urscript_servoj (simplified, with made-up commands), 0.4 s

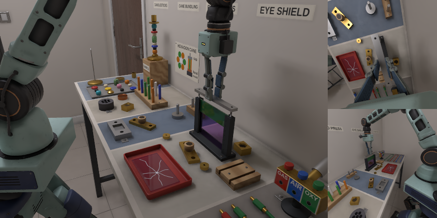R joints -3 29 16 78 -8 73 84, 562 127 188, 0 0 -100, 91 42 0, 21. Torso joints 345. Base. Camera 399 -592 461, 1 91 -41, 100 -2 -1
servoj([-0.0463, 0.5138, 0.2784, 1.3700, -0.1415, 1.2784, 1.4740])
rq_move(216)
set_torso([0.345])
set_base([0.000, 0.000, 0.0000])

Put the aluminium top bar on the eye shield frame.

servoj([-0.0472, 0.5131, 0.2774, 1.3765, -0.1421, 1.2714, 1.4757])
rq_move(233)
